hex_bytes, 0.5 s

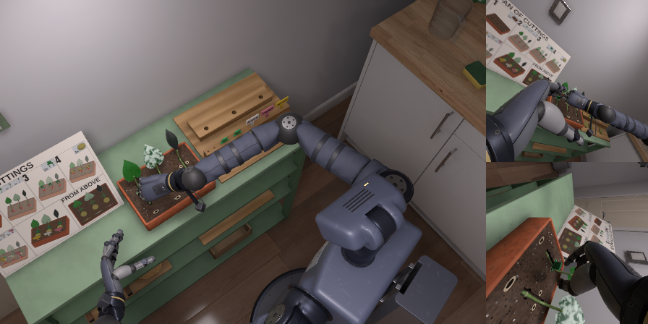R -280 1381 655, -43 69 58, -81 -1 -59, 18, tips 16 24 125, 16 69 126, 7 45 64, -10 42 58, -22 41 52. L -265 1226 403, 61 19 77, 79 -6 -61, 96, tips 15 12 123, 21 -106 124, 4 -106 125, -13 -107 122, -28 -104 102. Base. Camera 1480, 2 88 47, 100 -2 0

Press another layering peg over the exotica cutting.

85929D6DB800800800CA87F27FA8007F37FC8007FA7F08518027FA82D7FF7F6831800800800800800800000800800800800800800800800800800800800800800800800800800
